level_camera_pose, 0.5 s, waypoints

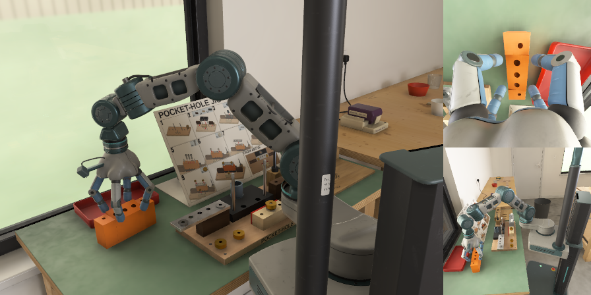R -276 544 966, 0 100 0, -3 0 100, 81, tips 0 -50 157, 50 0 157, 0 49 157, -49 0 157. Base. Camera 609, -1 37 93, 100 4 0
R431636492500600500497500600081t500500500i500500500m500500500r500500500 B500500500

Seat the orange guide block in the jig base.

R431643491499600500497500600081
